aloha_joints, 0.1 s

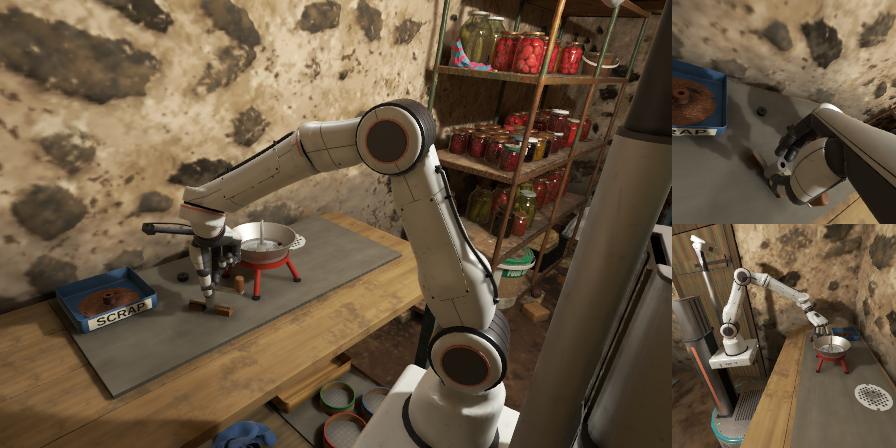R joints -8 22 102 -60 53 74, 687 -12 93, -1 0 -100, 64 -77 0, 32, tips 21 40 177, 33 93 178, 9 93 178, -14 57 94, -30 55 85. Torso joints 426. Base. Camera -15 600 662, 46 -80 -39, -85 -53 8
[-0.144, 0.381, 1.775, -1.048, 0.926, 1.295, 0.24, 0.021, 0.040, 0.177, 0.033, 0.093, 0.178, 0.009, 0.093, 0.178, -0.014, 0.057, 0.094, -0.030, 0.055, 0.085, 0.426, 0.000, 0.000, 0.000]

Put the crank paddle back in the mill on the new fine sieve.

[-0.144, 0.392, 1.786, -1.060, 0.906, 1.326, 0.17, 0.021, 0.045, 0.177, 0.033, 0.088, 0.177, 0.009, 0.089, 0.178, -0.014, 0.058, 0.094, -0.030, 0.055, 0.084, 0.426, 0.000, 0.000, 0.000]
